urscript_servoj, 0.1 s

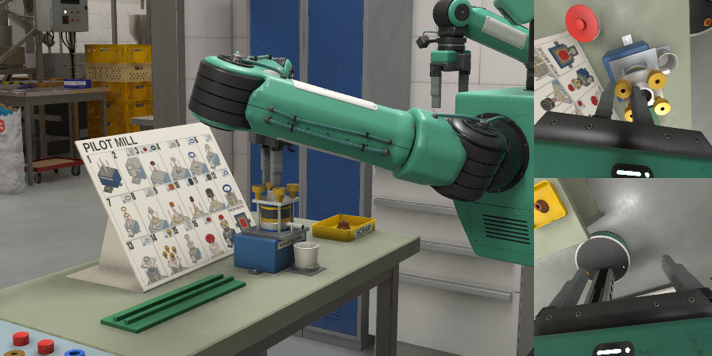R joints 123 60 -86 118 122 -110 65, 418 -284 304, -1 -1 -100, 0 -100 1, 110. L joints 116 53 -103 115 107 -90 -47, 509 244 170, 0 -1 -100, -95 30 -1, 24. Torso joints 578. Camera -548 1366 440, 68 -71 -17, -72 -69 0
servoj([2.1529, 1.0474, -1.5003, 2.0647, 2.1261, -1.9242, 1.1274]) # right
rq_move(0) # right
servoj([2.0304, 0.9198, -1.7990, 2.0012, 1.8745, -1.5783, -0.8288]) # left
rq_move(199) # left
set_torso([0.578])

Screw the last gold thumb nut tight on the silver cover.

servoj([2.1546, 1.0471, -1.4994, 2.0650, 2.1280, -1.9252, 1.1289]) # right
servoj([1.9971, 0.9262, -1.7544, 2.0044, 1.8681, -1.6030, -1.3388]) # left
rq_move(255) # left
